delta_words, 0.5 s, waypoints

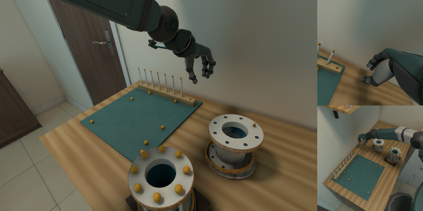R 110 247 504, 12 99 9, 83 -15 55, 31, tips 15 24 124, 21 70 125, 4 70 125. Base. Camera 425, -7 57 82, 99 13 0

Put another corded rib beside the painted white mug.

R left 54 down 18 away 109 ccw 10 close 1t500500500i500500500m500500500 B500500500
